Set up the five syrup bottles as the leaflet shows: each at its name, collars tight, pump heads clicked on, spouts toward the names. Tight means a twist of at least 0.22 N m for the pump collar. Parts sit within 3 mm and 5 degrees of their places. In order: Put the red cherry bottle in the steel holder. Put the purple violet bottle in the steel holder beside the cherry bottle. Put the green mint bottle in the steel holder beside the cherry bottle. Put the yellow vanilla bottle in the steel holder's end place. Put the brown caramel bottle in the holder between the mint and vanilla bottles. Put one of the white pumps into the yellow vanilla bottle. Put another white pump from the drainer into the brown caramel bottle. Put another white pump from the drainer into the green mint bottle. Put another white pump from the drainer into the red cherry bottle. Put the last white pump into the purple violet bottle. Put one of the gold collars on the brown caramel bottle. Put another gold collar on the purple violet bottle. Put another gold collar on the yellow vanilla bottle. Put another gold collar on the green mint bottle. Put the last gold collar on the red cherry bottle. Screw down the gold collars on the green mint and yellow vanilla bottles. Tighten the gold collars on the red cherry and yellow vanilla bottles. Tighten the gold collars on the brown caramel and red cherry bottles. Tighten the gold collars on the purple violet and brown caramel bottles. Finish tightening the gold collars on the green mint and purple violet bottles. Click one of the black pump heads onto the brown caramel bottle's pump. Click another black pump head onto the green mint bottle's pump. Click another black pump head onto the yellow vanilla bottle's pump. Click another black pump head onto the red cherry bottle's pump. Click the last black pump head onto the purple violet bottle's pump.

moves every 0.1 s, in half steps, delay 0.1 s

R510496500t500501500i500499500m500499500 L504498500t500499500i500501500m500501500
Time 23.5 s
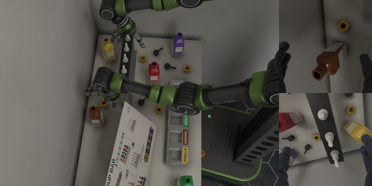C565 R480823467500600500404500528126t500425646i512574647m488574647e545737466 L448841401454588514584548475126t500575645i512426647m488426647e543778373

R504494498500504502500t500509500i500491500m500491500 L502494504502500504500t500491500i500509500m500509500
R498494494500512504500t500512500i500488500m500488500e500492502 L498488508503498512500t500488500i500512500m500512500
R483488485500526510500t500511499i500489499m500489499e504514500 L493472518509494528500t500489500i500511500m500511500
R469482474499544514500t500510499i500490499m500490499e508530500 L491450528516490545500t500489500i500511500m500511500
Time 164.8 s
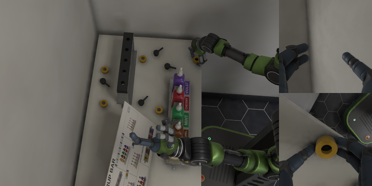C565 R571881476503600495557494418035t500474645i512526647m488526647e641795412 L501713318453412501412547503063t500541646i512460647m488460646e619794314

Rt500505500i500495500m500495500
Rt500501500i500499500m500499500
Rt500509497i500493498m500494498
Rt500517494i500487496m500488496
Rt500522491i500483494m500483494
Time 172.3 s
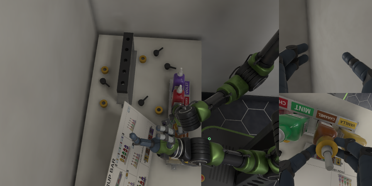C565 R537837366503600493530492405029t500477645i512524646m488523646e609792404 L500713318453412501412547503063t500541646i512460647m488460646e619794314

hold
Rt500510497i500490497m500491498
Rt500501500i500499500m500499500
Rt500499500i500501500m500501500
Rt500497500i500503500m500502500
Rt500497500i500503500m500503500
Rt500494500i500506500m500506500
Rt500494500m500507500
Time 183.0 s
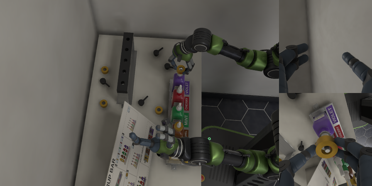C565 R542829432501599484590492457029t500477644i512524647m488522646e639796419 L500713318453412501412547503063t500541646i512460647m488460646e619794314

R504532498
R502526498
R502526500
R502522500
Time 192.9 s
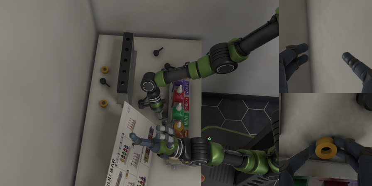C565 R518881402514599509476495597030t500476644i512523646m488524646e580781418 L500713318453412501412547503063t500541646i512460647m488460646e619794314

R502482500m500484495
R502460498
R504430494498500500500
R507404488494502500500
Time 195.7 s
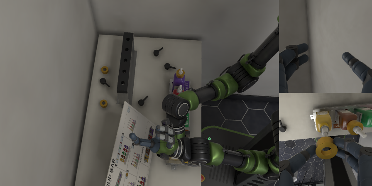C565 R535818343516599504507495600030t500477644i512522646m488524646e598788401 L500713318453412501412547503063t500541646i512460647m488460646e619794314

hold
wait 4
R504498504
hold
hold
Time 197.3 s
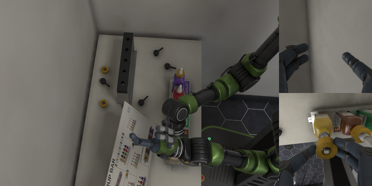C565 R535829344516599505507493600030t500477644i512522646m488524646e600789402 L500713318453412501412547503063t500541646i512460647m488460646e619794314

R502530502
R502526502
R502526500
R502524500
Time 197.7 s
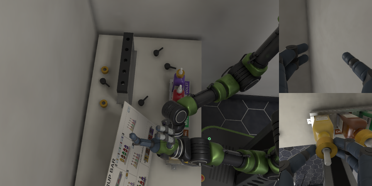C565 R534834344516599505507494600030t500477644i512522646m488524646e601789402 L500713318453412501412547503063t500541646i512460647m488460646e619794314

R504520500
R504512502
hold
hold
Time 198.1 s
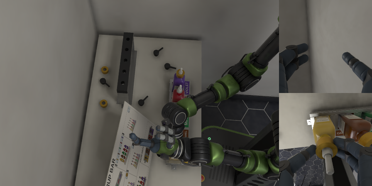C565 R534836343515599505507494600030t500477644i512522646m488524646e601789403 L501713318453412501412547503063t500541646i512460647m488460646e619794314

R504502504500542500500
R504502506500582500500
R504502506500612500500
R506502506500610500500
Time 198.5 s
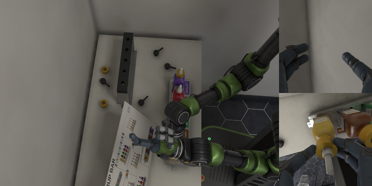C565 R534836344516599500541493591030t500477644i512522646m488524646e606791405 L500713318453412501412547503063t500541646i512460647m488460646e619794314

R506500502500578500500
R504500502500542502500
hold
hold
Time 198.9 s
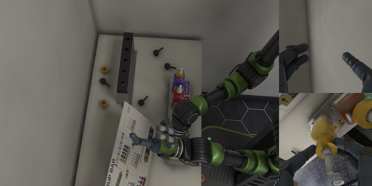C565 R534836344515599494569494572030t500476644i512522646m488524646e610793407 L501713318453412501412547503063t500541646i512460647m488460646e619794314

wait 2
Rt500509498i500492498m500491498
Rt500501500i500499500m500499500
Rt500499500i500501500m500502500
Rt500498500i500503500m500503500
Rt500497500i500504500m500504500
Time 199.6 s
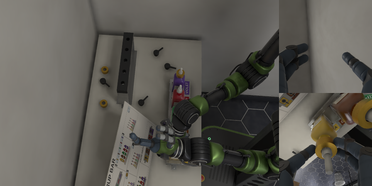C565 R534836344515599494570494572033t500474645i512523646m488526646e610793407 L501713318453412501412547503063t500541646i512460647m488460646e619794314

Rt500495500i500508500m500505500
Rt500494500i500506500
Rt500496500
hold
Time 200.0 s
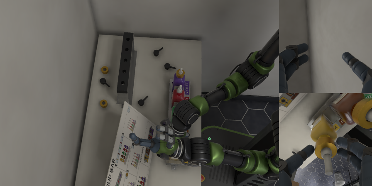C565 R535837344515599494570494572045t500469645i512530646m488530646e610793407 L500713318453412501412547503063t500541646i512460647m488460646e619794314

Rt500500501i500501500
R502494500500498500500t500500501
R502482500500496500500
R502460500500492500500
R502434502500486500500
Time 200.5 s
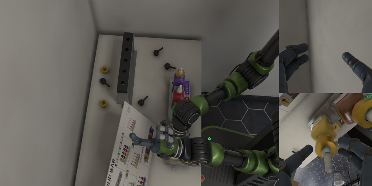C565 R535834344515599495568493573046t500468646i512531646m488531646e610793407 L500713318453412501412547503063t500541646i512460647m488460646e619794314

R496410506500484502500
R485396515500488506500
R469392529502494510500
R452396546501498514500
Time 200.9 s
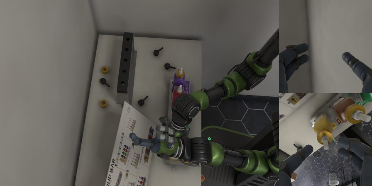C565 R532818346512599496563496578046t500468646i512531646m488531646e606791405 L500713318453412501412547503063t500541646i512460647m488460646e619794314

R439406559505494514500
R433416571509484512500
R435434575512480509500
R443456575512480507500
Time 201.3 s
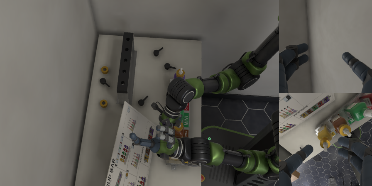C565 R521804357505600500558497582046t500468646i512531646m488531646e597788404 L500713318453412501412547503063t500541646i512460647m488460646e619794314

R459482564510486504500
R476502545
R491510526
R497508512
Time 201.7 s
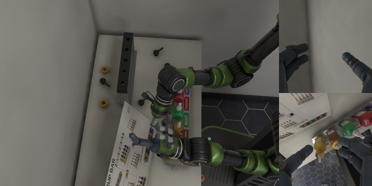C565 R515803365503600504553495585046t500468646i512531646m488531646e593787406 L500713318453412501412547503063t500541646i512460647m488460646e619794314

hold
hold
hold
B503500500
B510498500
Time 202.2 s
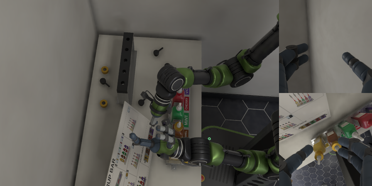C565 R515803366503600505553494585046t500468646i512531646m488531646e593787406 L500713318453412501412547503063t500541646i512460647m488460646e619794315

B521496500
B533494500
R494504508500500500500 B543493500
B550491500
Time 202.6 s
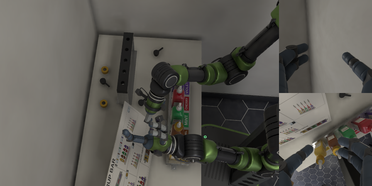C565 R505803371503600505553495585046t500468646i512531646m488531646e582787412 L491713323453412501412547503063t500541646i512460647m488460646e608794320

B555490500
B557490499
B556490499
B553491500
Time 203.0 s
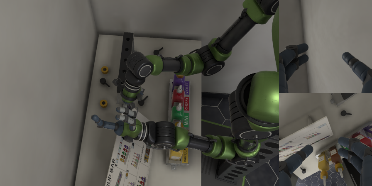C565 R482804382503600505553494585046t500468646i512531646m488531646e562787422 L468713335453412501412547503063t500541646i512460647m488460646e587794330

R508496498 B548492500
B540493500
B530494500
B519497500
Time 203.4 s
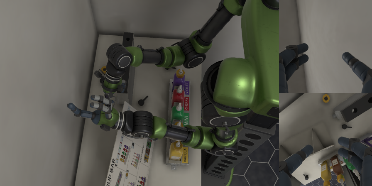C565 R467804390503600505553494585046t500468646i512531646m488531646e547787430 L452713342453412501412547503063t500541646i512460647m488460646e572794338

hold
hold
hold
hold
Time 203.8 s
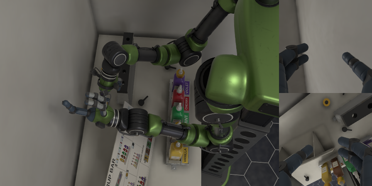C565 R467803390503600505553494585046t500468646i512531646m488531646e545787431 L452713342453412501412547503063t500541646i512460647m488460646e570794339

hold
hold
hold
hold
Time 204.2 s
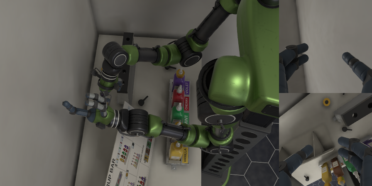C565 R465803391503600505553494585046t500468646i512531646m488531646e545787431 L451713343453412501412547503063t500541646i512460647m488460646e570794339

hold
hold
hold
hold
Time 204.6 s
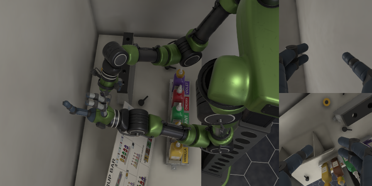C565 R466803390503600505553494585046t500468646i512531646m488531646e545787431 L452713343453412501412547503063t500541646i512460647m488460646e570794339

hold
R496494508500502500500
R491490516500504500500
R481496529498506502500
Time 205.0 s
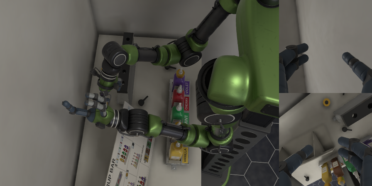C565 R465803391503600505554494584046t500468646i512531646m488531646e544787431 L451713343453412501412547503063t500541646i512460647m488460646e570794339

R470516541496508504500
R460548552492510506500
R453580558488508509500
R453604560485506511500
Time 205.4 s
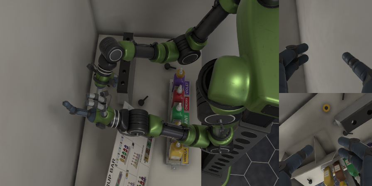C565 R459809399501600501558499582046t500468646i512531646m488531646e544788434 L451713343453412501412547503063t500541646i512460647m488460646e570794339

R456614556485506511500
R458620552488506509500
R460622548492508506500
R468626539500510502500
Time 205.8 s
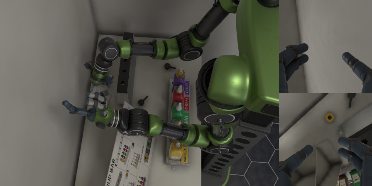C565 R451829408496600494560508579046t500468646i512531646m488531646e548789439 L452713343453412501412547503063t500541646i512460647m488460646e570794339

R477630529506512496500
R485632517512512493500
R492634510514512491500
R496628504514510491500
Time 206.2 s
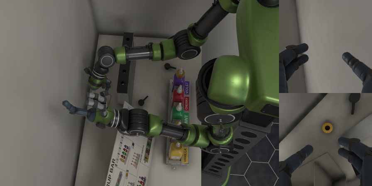C565 R447851412500600499566501575046t500468646i512531646m488531646e544788439 L451713343453412501412547503063t500541646i512460647m488460646e570794339

R500616502510508492500
R500588502
R502560500
R502532500
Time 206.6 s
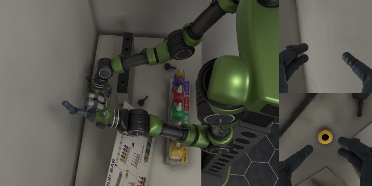C565 R447868412504600503569495573046t500468646i512531646m488531646e538785438 L451713343453412501412547503063t500541646i512460647m488460646e570794339

hold
hold
hold
hold
R504510500502500500500t500498500i500502500m500502500
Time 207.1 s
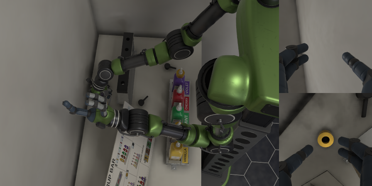C565 R447870412503600503569495573046t500468646i512531646m488531646e537784437 L451713343453412501412547503063t500541646i512460647m488460646e570794339

R504522500
R502542498
R502552498
R500552498500502500500
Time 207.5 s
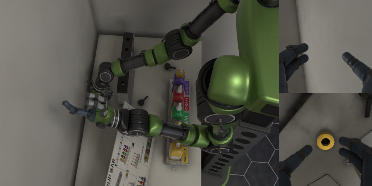C565 R447876412504600504568494573050t500466646i512533646m488533646e534782436 L451713343453412501412547503063t500541646i512460647m488460646e570794339

R502542500
R502522502
hold
R504500502
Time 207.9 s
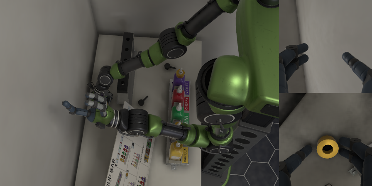C565 R447881412504600504569494572050t500466646i512533646m488533646e530780436 L451713343453412501412547503063t500541646i512460647m488460646e570794339

hold
hold
hold
Rt500505500i500495500m500496500
hold
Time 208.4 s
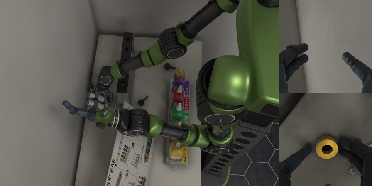C565 R447881412504600504569494572048t500467646i512532646m488532646e530780436 L451713343453412501412547503063t500541646i512460647m488460646e570794339

Rt500505500i500495500m500496500
Rt500505500i500495500m500496500
Rt500505500i500495500m500496500
Rt500505500i500495500m500496500
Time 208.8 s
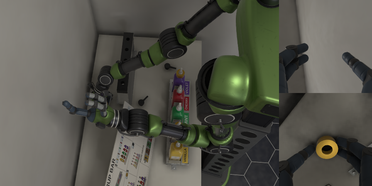C565 R447881412504600504569494572036t500473646i512526646m488527646e530780436 L451713343453412501412547503063t500541646i512460647m488460646e570794339

Rt500505500i500495500m500496500
Rt500500499i500501500m500496501
Rt500501500i500499500m500501501
Rt500510497i500493498m500495499
Rt500518494i500487496m500490496
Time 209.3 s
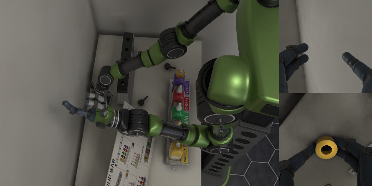C565 R447881412504600504569494572033t500475646i512525647m488525647e530780436 L451713343453412501412547503063t500541646i512460647m488460646e570794339

Ri500487496m500489496
R502492500t500515495i500486496m500488496
R502478500
R504454500
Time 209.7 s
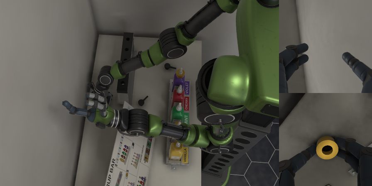C565 R447881412504600504569494572030t500478645i512525646m488524646e531780436 L451713343453412501412547503063t500541646i512460647m488460646e570794339

R506420502
R510392506498500502500
R514370509498498502500t500516494i500485495m500487496
R518362511496496504500t500518494i500483495m500485496
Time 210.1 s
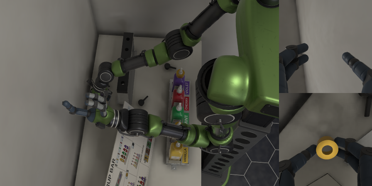C565 R447868412503600504569495572030t500478645i512524646m488524646e541786438 L451713343453412501412547503063t500541646i512460647m488460646e570794339

R520356511496494504500t500520492i500481494m500483494
R523358513496492504500
R528358511494490504500i500482494
R540362508494488504500m500484495
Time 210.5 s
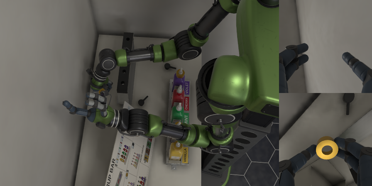C565 R450844414500600501567499575029t500478645i512524646m488524646e548790440 L451713343453412501412547503063t500541646i512460647m488460646e570794339

R556368500494484504500
R576382491496478502500
R597400480496472500500
R613422469498468500500
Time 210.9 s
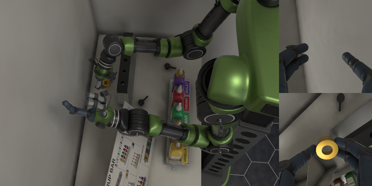C565 R460822414497600498559503581029t500478645i512524646m488524646e555792441 L451713343453412501412547503063t500541646i512460647m488460646e570794339

R626444459498464500500
R634464456500460498500
R636478452502456496500
R636486450504452496500
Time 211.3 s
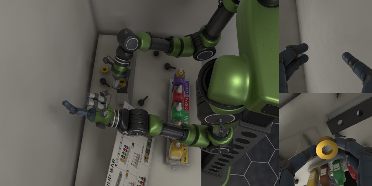C565 R480813407497600497541504591029t500478645i512524646m488524646e567795442 L452713343453412501412547503063t500541646i512460647m488460646e570794339

R636490450504450496500
R638490450506446496500
R638488450506444496500
R638484450504444500500
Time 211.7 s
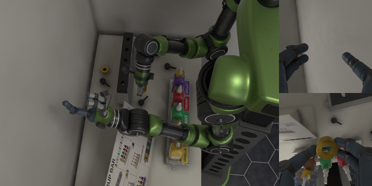C565 R503811399499600500513500599029t500478645i512524646m488524646e578796444 L451713343453412501412547503063t500541646i512460647m488460646e570794339

R638480452500446504500
R634482456496450506500
R628490460496450506500
R608510467500454502500
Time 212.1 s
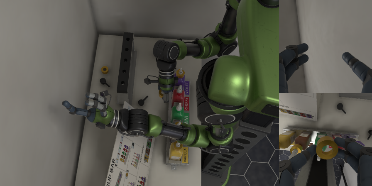C565 R525808391496600500483499599029t500478645i512524646m488524646e588796450 L451713343453412501412547503063t500541646i512460647m488460646e570794339

R583538474506458498500
R553556482510468494500
R528558489510478492500
R512542495506488494500
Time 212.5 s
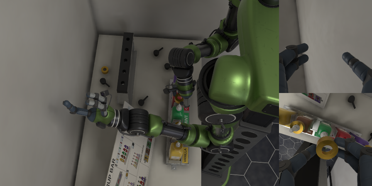C565 R538814387496600503461496592029t500478645i512524646m488524646e591795454 L452713343453412501412547503063t500541646i512460647m488460646e570794339

hold
hold
hold
hold
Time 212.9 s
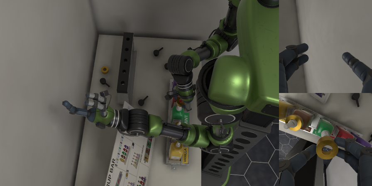C565 R539818387498600505458495591029t500478645i512524646m488524646e591795454 L452713343453412501412547503063t500541646i512460647m488460646e570794339

hold
hold
R500500498t500519493m500483494
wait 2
R502500500t500517494i500484495m500485495
Rt500513496i500487496m500488496
hold
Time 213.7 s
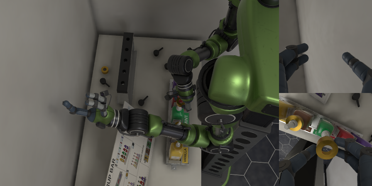C565 R539818387498600505458495591029t500478645i512524646m488524646e591795454 L452713343453412501412547503063t500541646i512460647m488460646e570794339

hold
R502512502502500504500
R502526504502500506500
R502544506
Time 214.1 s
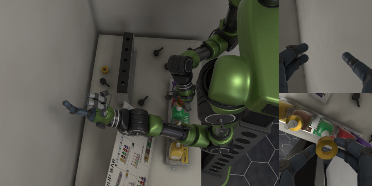C565 R539819387497600505458494591030t500477645i512524646m488523646e592795455 L452713343453412501412547503063t500541646i512460647m488460646e570794339

R502556504
R502556502
R502550500
R502540500
